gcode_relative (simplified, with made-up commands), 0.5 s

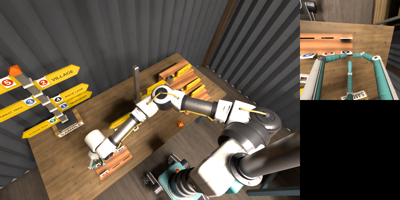R 418 399 117, 0 26 -97, 49 84 22, 21, tips 0 -17 199, 15 8 199, -14 8 199. Base. Camera 102 274 1104, 41 -34 -84, -60 -80 3

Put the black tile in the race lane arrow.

G91 G1 X1.8 Y-0.2 Z-46.3 A0.0 B0.0 C0.0 S21.8
